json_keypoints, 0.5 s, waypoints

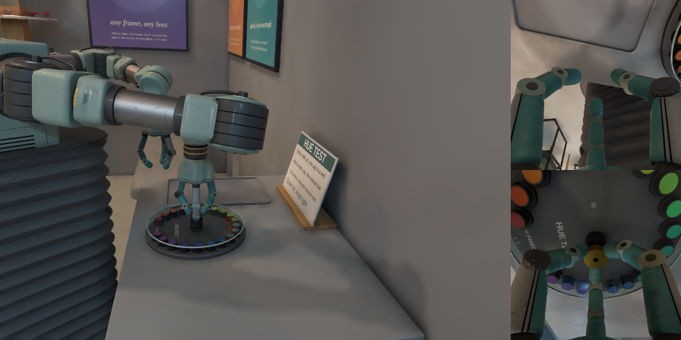R 361 -270 61, 0 0 -100, 35 -94 0, 21, tips 0 -18 146, 16 9 146, -16 10 146. L 422 -23 119, 0 0 -100, 9 -100 0, 39, tips 0 28 147, 24 -14 147, -24 -13 146. Base. Camera -204 -967 491, 71 63 -33, 68 -74 5
{"right": {"points": [361.7, -269.6, 181.0, 354.0, -250.4, 61.0, 368.5, -289.0, 61.0], "thumb": [0.0, -18.5, 146.0], "index": [16.2, 9.1, 145.8], "middle": [-16.2, 9.5, 145.7]}, "left": {"points": [421.7, -22.3, 239.1, 424.3, -52.1, 119.2, 418.8, 7.0, 119.1], "thumb": [0.0, 28.0, 146.6], "index": [23.7, -13.9, 146.8], "middle": [-24.0, -13.5, 146.5]}, "base": [0.0, 0.0, 0.000]}

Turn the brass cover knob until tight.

{"right": {"points": [360.5, -269.3, 181.4, 370.4, -261.1, 61.4, 350.2, -277.9, 61.4], "thumb": [0.0, -2.7, 138.1], "index": [-3.0, -1.0, 134.4], "middle": [2.2, -2.2, 134.4]}, "left": {"points": [421.5, -22.6, 239.2, 424.1, -52.6, 119.3, 418.5, 7.0, 119.2], "thumb": [0.0, 27.4, 146.9], "index": [24.0, -14.2, 146.9], "middle": [-24.4, -13.6, 146.6]}}
